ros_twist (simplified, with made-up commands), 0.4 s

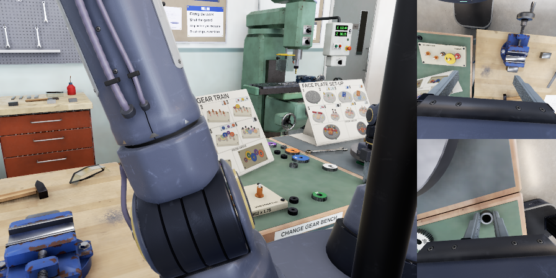R 407 -593 14, 0 1 -100, -98 19 0, 25. L 402 192 418, 0 0 -100, 0 100 0, 110. Base. Camera -228 328 449, 86 -43 -29, -45 -90 1

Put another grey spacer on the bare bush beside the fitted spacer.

right_twist: {linear: {x: 0.007, y: 0.037, z: 0.087}, angular: {x: 0.00, y: 0.00, z: 0.00}}
right_gripper: {position: 0.000}
left_twist: {linear: {x: 0.000, y: 0.000, z: 0.000}, angular: {x: 0.00, y: 0.00, z: 0.00}}
left_gripper: {position: 0.110}
cmd_vel: {linear: {x: 0.000, y: 0.000}, angular: {z: 0.000}}
